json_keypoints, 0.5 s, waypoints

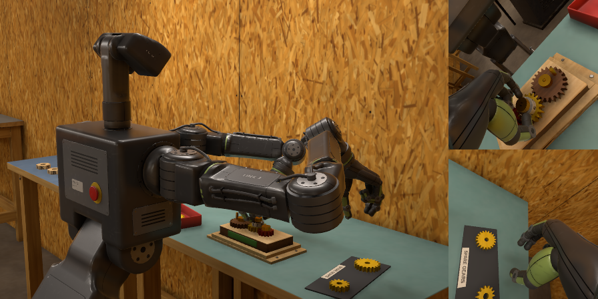R 426 -396 1039, 4 -2 -100, 94 -35 4, 42, tips 16 19 124, 24 75 125, 7 75 125, -10 40 66, -21 39 60. L 442 -53 925, 0 -1 -100, 96 -29 0, 18, tips 18 -24 107, 17 -70 108, 6 -45 63, -10 -43 56, -23 -42 52. Base. Camera -696 -1158 1453, 66 72 -20, 74 -67 0
{"right": {"points": [421.5, -393.8, 1159.3, 397.5, -385.1, 1038.1, 455.2, -406.4, 1040.8], "thumb": [15.5, 18.6, 124.3], "index": [24.0, 74.9, 125.2], "middle": [6.8, 75.5, 125.4], "ring": [-9.7, 39.9, 65.9], "little": [-21.4, 39.0, 59.5]}, "left": {"points": [442.7, -51.4, 1044.7, 460.3, -58.4, 924.7, 424.2, -47.5, 924.7], "thumb": [17.9, -24.4, 106.7], "index": [17.2, -69.5, 108.5], "middle": [6.1, -44.9, 63.2], "ring": [-10.2, -42.6, 56.1], "little": [-22.5, -41.6, 51.5]}, "base": [0.0, 0.0, 0.000]}

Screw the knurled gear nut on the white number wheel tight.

{"right": {"points": [421.4, -393.9, 1159.0, 397.2, -385.7, 1037.7, 455.6, -406.2, 1040.5], "thumb": [15.5, 18.7, 124.3], "index": [24.1, 74.5, 125.2], "middle": [6.7, 76.2, 125.5], "little": [-21.3, 39.0, 58.9]}, "left": {"points": [443.0, -51.1, 1044.7, 462.0, -49.4, 924.7, 424.0, -55.0, 924.8], "thumb": [16.9, -24.4, 106.7], "index": [17.0, -70.7, 108.5], "middle": [6.0, -44.2, 73.4], "ring": [-10.1, -40.9, 62.8], "little": [-21.4, -38.8, 58.7]}, "base": [-0.2, -0.3, 0.000]}
